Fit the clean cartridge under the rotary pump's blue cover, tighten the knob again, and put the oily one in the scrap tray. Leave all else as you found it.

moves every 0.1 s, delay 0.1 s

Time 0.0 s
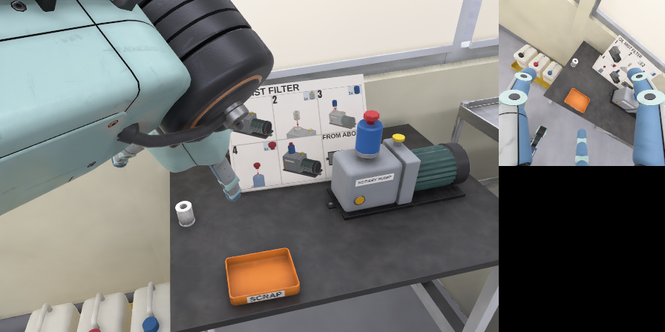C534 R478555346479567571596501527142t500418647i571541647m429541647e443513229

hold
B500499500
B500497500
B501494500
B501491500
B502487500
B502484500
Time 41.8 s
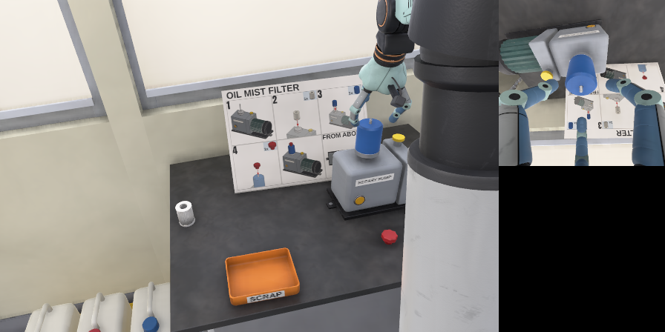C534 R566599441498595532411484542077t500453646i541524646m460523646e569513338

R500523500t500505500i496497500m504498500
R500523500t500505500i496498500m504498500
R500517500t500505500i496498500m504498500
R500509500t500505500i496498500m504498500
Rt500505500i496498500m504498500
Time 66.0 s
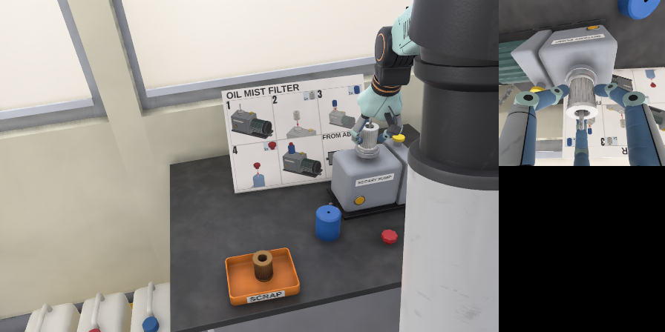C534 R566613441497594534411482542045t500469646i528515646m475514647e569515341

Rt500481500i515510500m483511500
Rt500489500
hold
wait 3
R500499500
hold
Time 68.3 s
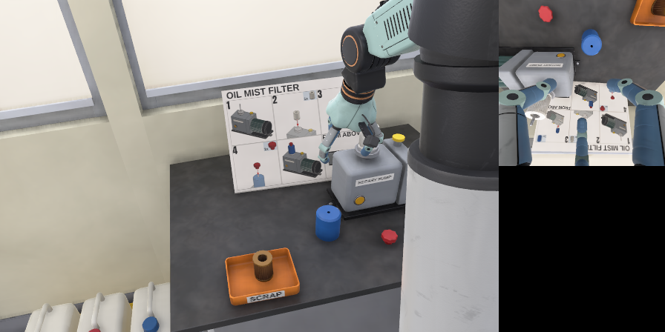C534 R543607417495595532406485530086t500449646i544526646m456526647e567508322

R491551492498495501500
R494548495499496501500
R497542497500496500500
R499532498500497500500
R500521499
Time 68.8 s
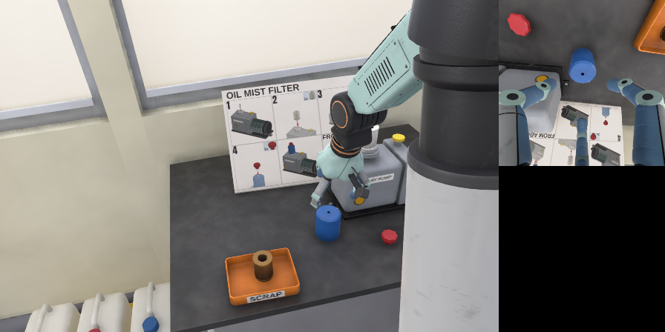C534 R538633412492595529403485521086t500449646i544526646m456526647e563513335

R500512500500499500500
hold
hold
hold
R500503500t500505500i496497500m504497500
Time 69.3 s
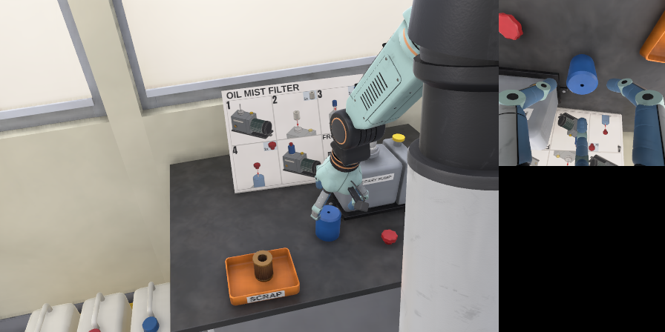C534 R538640412491595529403485519086t500449646i544526646m456526647e562515339

R500508500
R500515500t500505500i496497500m504497500
R500520500t500505500i496497500m504497500
R500523500t500505500i496498500m504498500
R500523500t500504500i496498500m504498500
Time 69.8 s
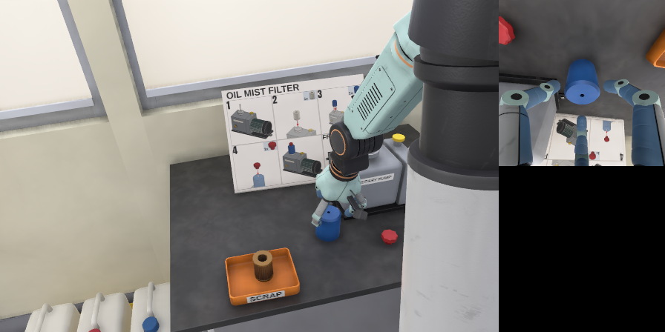C534 R538648412491595528403485519072t500457646i538522646m462522647e560518345

R500516500t500504500i496498500m505498500
R500510500t500504500i496498500m504498500
Rt500504500i496498500m504497500
R500501500t500504500i496498500m504497500
R500500500t500504500i496498500m504497500
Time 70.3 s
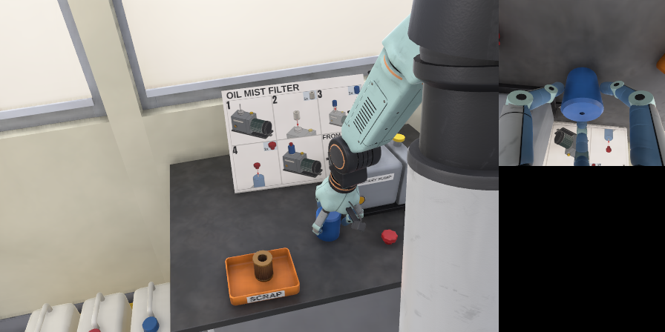C534 R538653412491595529403485519059t500463646i533519646m467519647e559521348

Rt500504500i496498500m501500500
Rt500501500i498499500m503499499
R500499500t500505499i493496498m509495498
R500496500t500509497i488492496m514492495
R500491500t500511497i485491495m515491495
R500483500m513492496
R500478500
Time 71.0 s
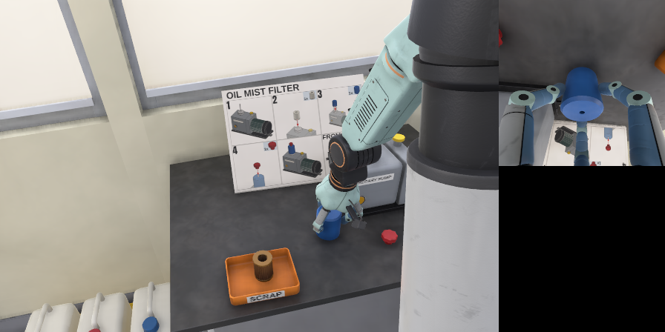C534 R538651412491595528403485519055t500464646i532518646m470517646e560519345

R500481500i486493496
R500487500
R500493500
hold
hold
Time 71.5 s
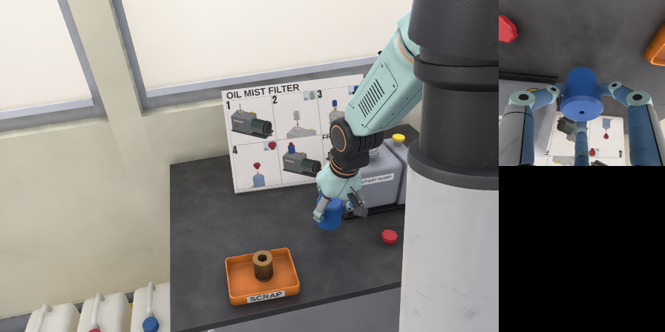C534 R538643412491595529403485519055t500464646i531518646m470517646e561516341

hold
R500494500500501500500
R500486500
R500476500500501500500
R501468500499502500500
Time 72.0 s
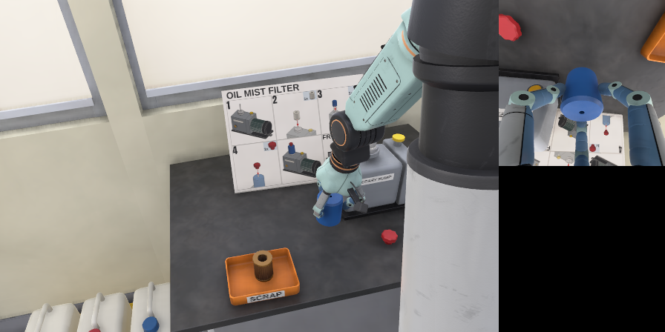C534 R538639412492595529403485520055t500464646i531518646m470517646e562515339

R502458502499503500500
R503451504499504500500
R505449505499504500500
R507449507499504500500
R510450510499504500500
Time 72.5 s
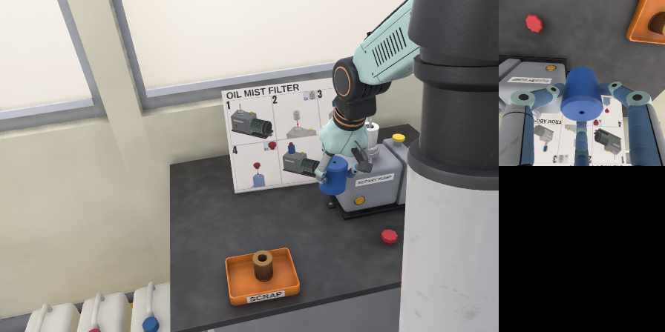C534 R540614414493596528405485527055t500464646i531518646m470517646e566509326

R512451512499504500500
R516453516499505500500
R520458520499505499500i487492496
R525463526499505499500
R529471530499504500500
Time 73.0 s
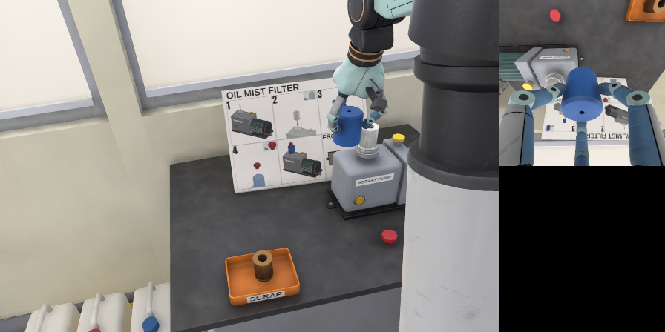C534 R549589423496596527407486535055t500464646i531518646m470517646e568508322

R533480534499504500500
R534491534500504499500
R528508529500504499500
R519523520500504499500
R509531510
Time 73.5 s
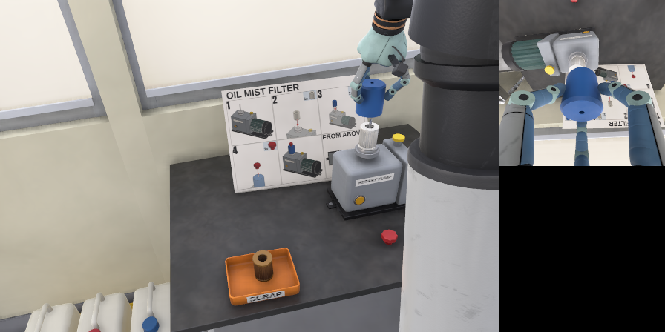C534 R565585440498597525410487542055t500464646i531518646m470517646e569513336

R503533503
R500533500
R499531499
R500525499
R500518500
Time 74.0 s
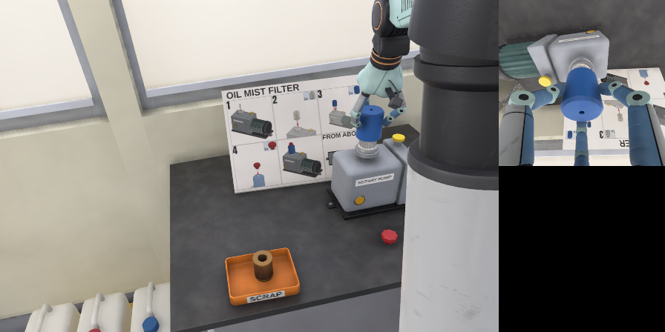C534 R566604442499597525411488543055t500464646i531518646m470517646e569516343

R500515500t500511497i487492496m511493497
R500512500
R500512500
R500509500
R499505500
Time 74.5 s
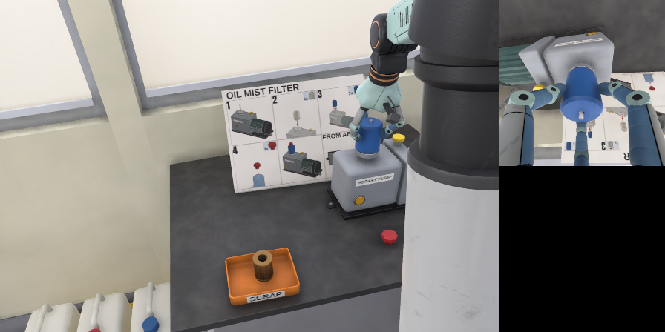C534 R566610441499597525411488543055t500464646i531518646m470517646e569517344

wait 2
Rt500506499i494496499m506496499
Rt500501500i500500501m501500500
R500501500t500498500i502501500m498501500
Rt500496500i504502500m497502500
R499500500t500491500i508504500m492505500
R500498500t500491500i507504500
R500493500t500495500
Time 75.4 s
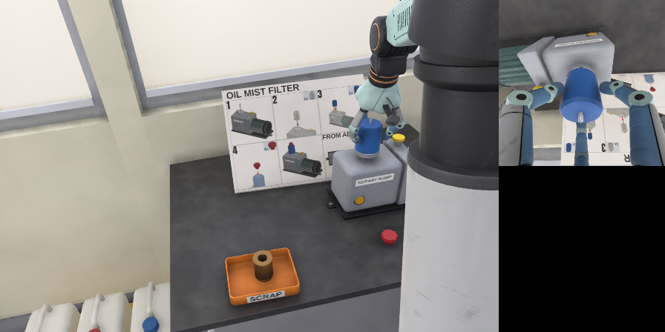C534 R566611441499597525411488543068t500457647i537521647m464520647e569517344

R500488500i502501500m498502500
R500478500
R500468499
R501462494499496499500
R502464486497492498500
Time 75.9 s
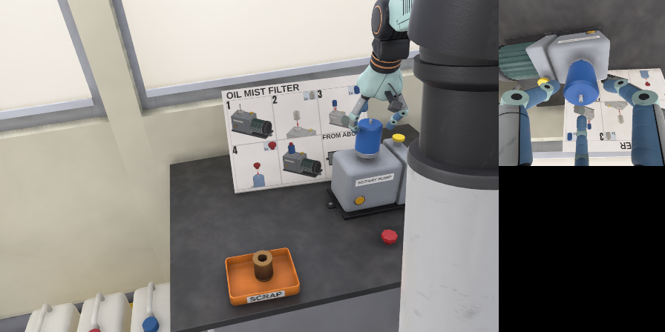C534 R566601441499597526411488543075t500454646i540522647m461522647e569515341

R504478471496489498500
R506496457496486497500
R506509453496484496500
R506518456495483496500
R505525464494484497500
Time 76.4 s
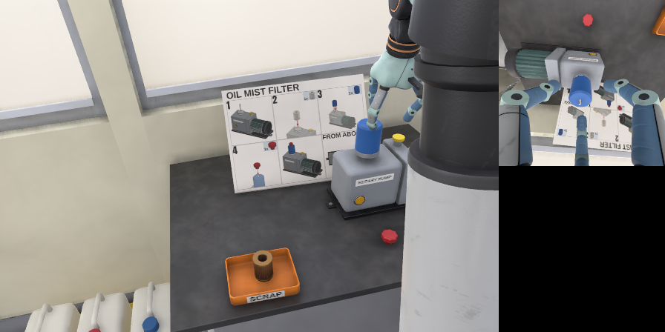C534 R569593424499598520403494522075t500454646i540522647m461522647e570509327

R504531468494483497500
R504536473495483497500
R504540479495484498500
R503546483495483498500
R502548487495483498500
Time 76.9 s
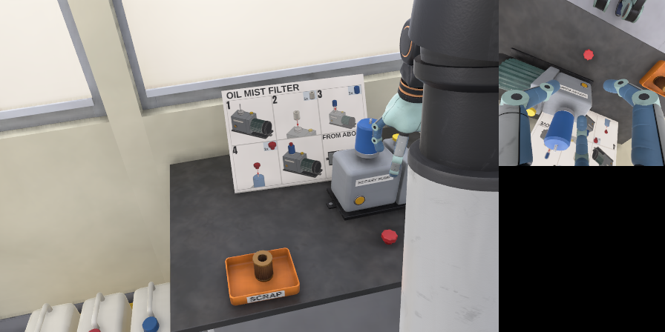C534 R572611407499599510400500491075t500454646i540522647m461522647e570508323

R501550490495484499500
R501548494496486499500
R500542497497488499500
R500535498497490499500
R500524499498493500500
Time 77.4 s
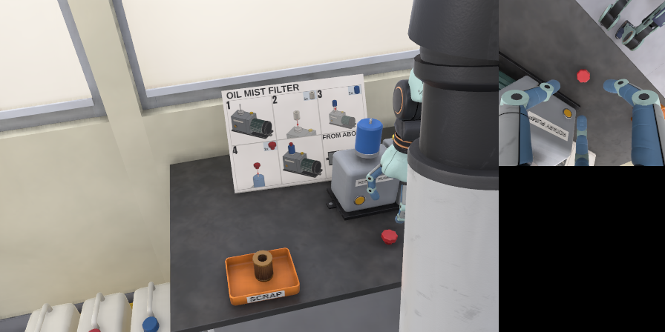C534 R572638402500600501408501461075t500454646i540522647m461522647e570515340

R500516499499495500500
R500508500
hold
hold
hold
R500503500t500505500i495498500m504498500
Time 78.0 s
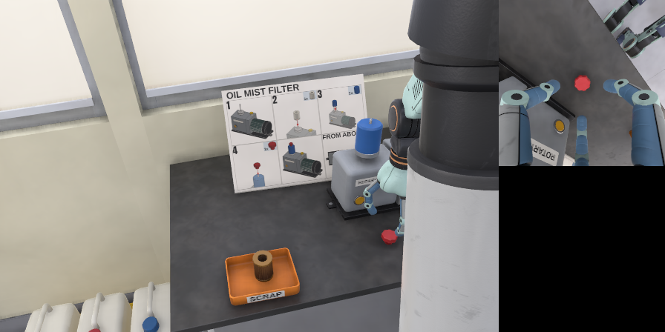C534 R573644402500600500410500456075t500454646i540522647m461522647e570517344

R500508500
R500516500t500505500m504498500
R500523500t500505500i496498500m504497500
R500526500t500505500i496497500m504497500
R499524501t500505500i496497500m505497500
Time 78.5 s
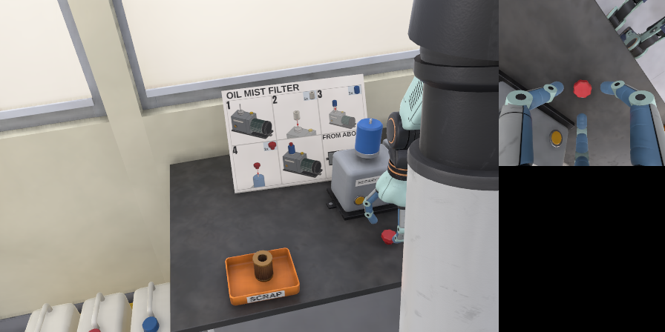C534 R573654402500600500410500456061t500462647i534520647m466519647e570521350

R499518500t500505500i496497500m505498500
R500510500t500505500i495498500m505498500
R500504500t500505500i495498500m505497500
Rt500505500i495498500m505497500
Rt500505500i496497500m505497500
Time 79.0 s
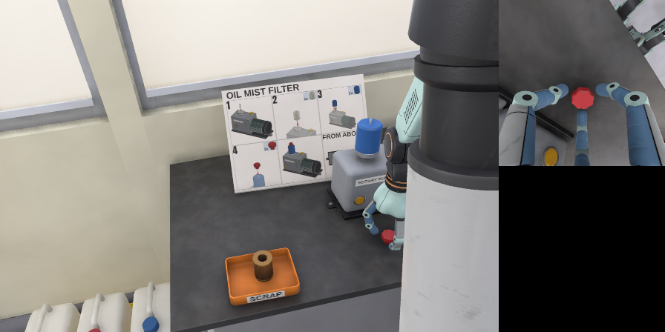C534 R572659402500600500410500456048t500469647i528516647m473516647e569523354

Rt500505500i496497500m505497500
Rt500505500i496497500m505497500
Rt500505500i496498500m505497500
Rt500505500i495498500m505497500
Rt500501500i498499500m505497500
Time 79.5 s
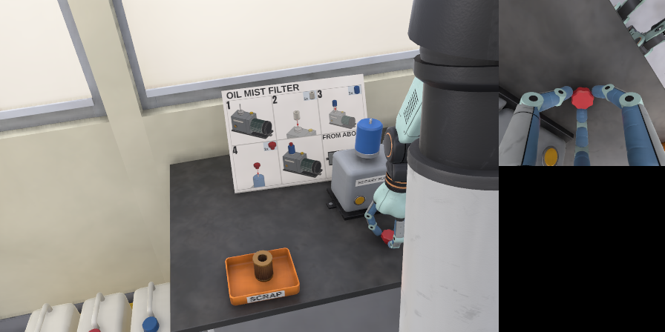C534 R572659402500600500410500456033t500476647i522513647m480512647e569523354

Rt500504498i494496497m506496497
Rt500513494i484490491m516491491
Rt500519491i476486487m523487486
Ri477487488
R500496500i477487488
R500491500t500518491i477487487
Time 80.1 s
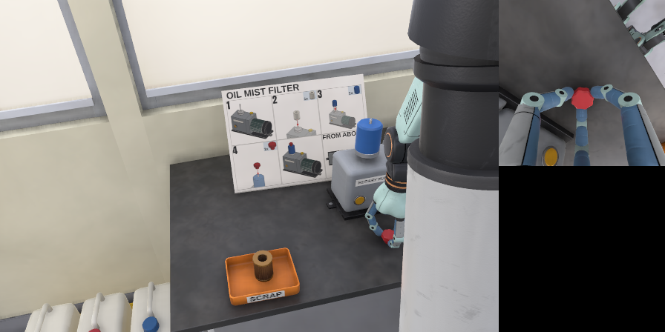C534 R572659402500600500410500456030t500477646i521512646m481510646e569523354

R500484500t500519491m523487486
R500478500i476486487
R500481500t500519491i476486486m524487485
R500488500t500520491i475485486
R500494500i475485485m525486484
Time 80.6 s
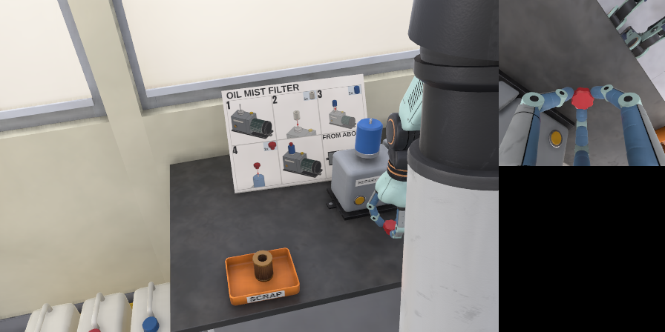C534 R572650402500600500410500456029t500478646i521512646m481511646e570519347

Rt500520490i474485485
hold
hold
R500494500500498500500
R500486500500496500500
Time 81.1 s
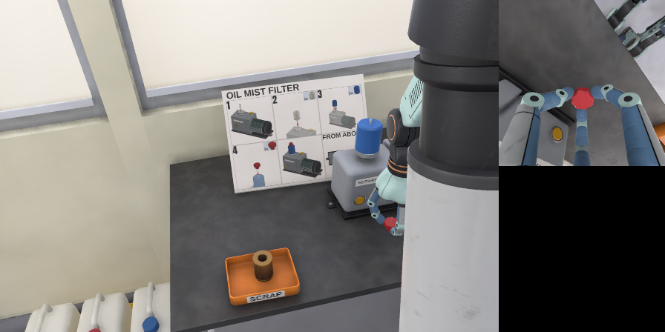C534 R572649402500600500411500455029t500478646i521512646m482511646e570519347

R500475500500494500500
R500466501500492500500
R500457503500489500500
R500449506500486500500
R499445508500485500500
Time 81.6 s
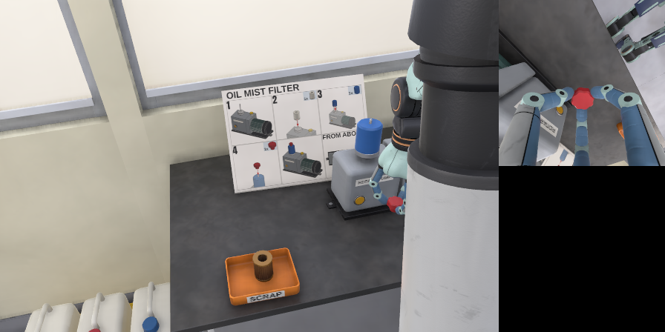C534 R572628403500600501421501439029t500478646i521512646m482511646e570512334

R498447510499484500500
R498448515499483500500
R498449520500483500500
R497452526500482500500
R496458531499482500500
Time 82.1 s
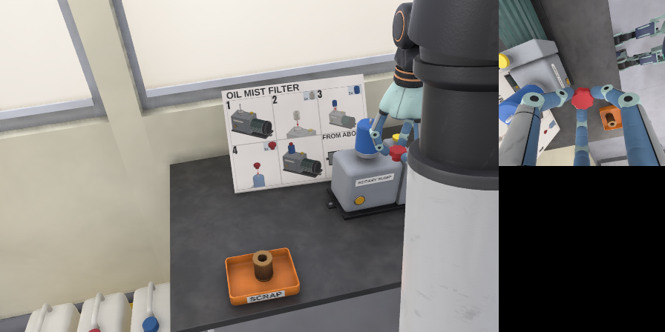C534 R571602411500600501441501419029t500478646i521512646m482511646e570509328

R494465539499482500500
R493473546500482500500
R493485550500483500500
R494496549500485500500
R496510536501488500500
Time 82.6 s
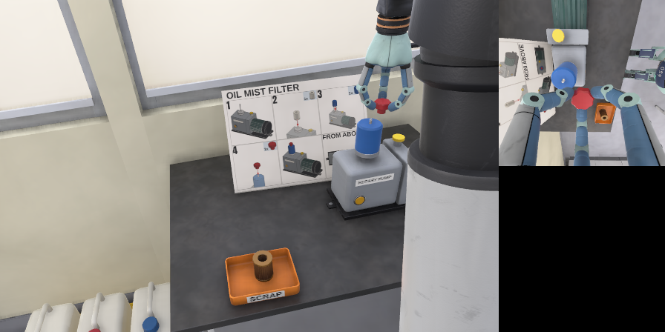C534 R567587436501600499473499404029t500478646i521512646m482511646e569520349

R498520520501491500500
R499519508501495500500
R499515503
R500513500
R500512500
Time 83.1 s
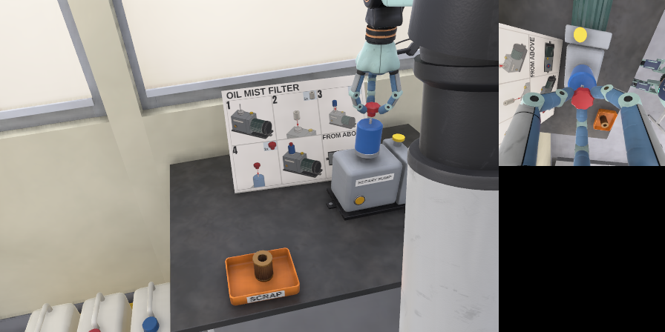C534 R566595441501600500481500402029t500478646i521512646m482511646e569524354

R500510500
R500509500
hold
hold
R500501500500523500500
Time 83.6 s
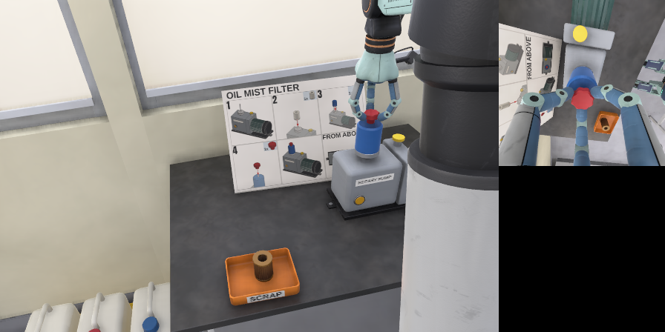C534 R566599441501600500481501402029t500478646i521512646m482510646e569524355

R500501500500546501500
R500501500500554501500
R500501500500556500500
R500501500500556500500
R499501500500555501500
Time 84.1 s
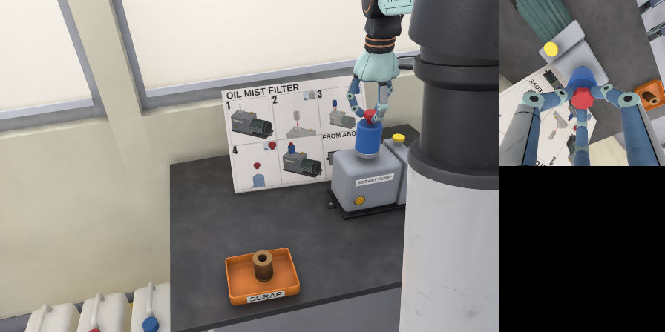C534 R566599442501600501409501459029t500478646i521511646m482511646e569524355

R499501500500556501500
R499501500500556501500
R499501499500556501500
R499501499500555501500
R499501500500556500500
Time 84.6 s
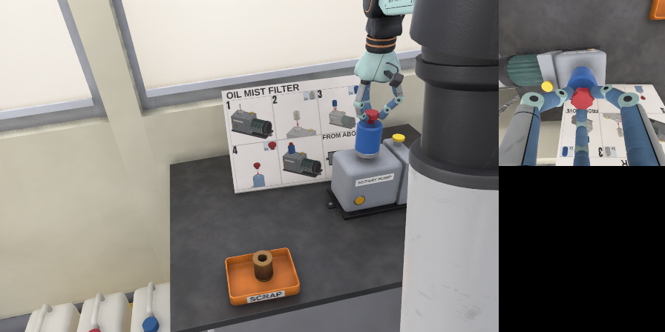C534 R567599442500600500418500558029t500477646i521511646m481510646e569524355

R499501500500556500500
R499501500500555501500
R499501500501556501500
R498501500501556500500
R498501500500556500500
